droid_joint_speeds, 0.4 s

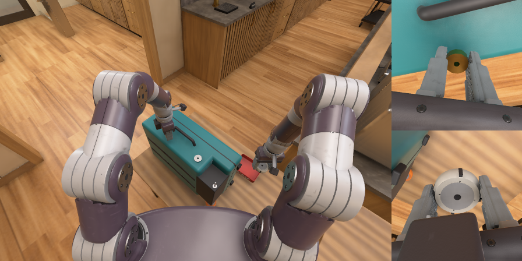R joints 19 24 33 109 2 15 -20, 359 -289 320, -1 1 -100, 0 -100 -1, 55. L joints -8 34 23 86 0 38 122, 489 127 368, 0 0 -100, -92 -40 0, 26. Torso joints 873. Base. Camera 17 -1 1040, 60 0 -80, 0 -100 0

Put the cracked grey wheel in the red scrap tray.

[0.05, 0.77, -0.04, -0.72, 0.03, -0.01, -0.08, 0.52, 0.00, 0.00, 0.00, 0.00, 0.00, 0.00, 0.00, 1.00, 0.000, 0.000, 0.000, 0.000]
